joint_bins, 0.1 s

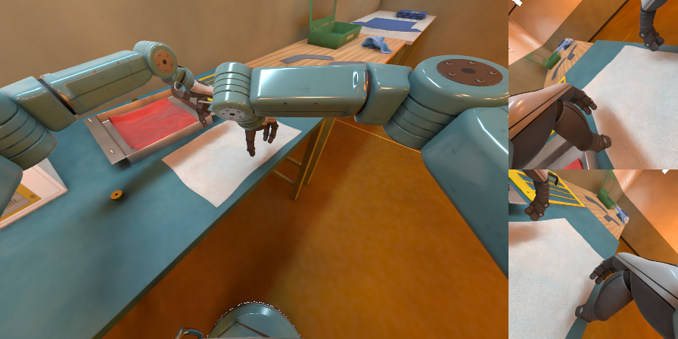R joints 111 5 -95 89 63 -104 116, 563 -16 54, 1 0 -100, 81 -59 1, 58, tips 15 11 124, 21 83 125, 4 83 125. L joints 105 29 -88 65 94 -56 -8, 690 134 54, 1 -1 -100, -73 68 -1, 57, tips 15 -11 125, 21 -83 125, 4 -83 125. Torso joints 191. Base. Head 0 50. Camera 197 0 379, 64 0 -77, 0 -100 0

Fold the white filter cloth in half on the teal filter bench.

127 128 127 128 127 129 128 153 128 128 128 128 128 128 128 128 128 126 128 128 128 127 129 128 153 128 128 128 128 128 128 128 128 128 128 128 128 128 128 128
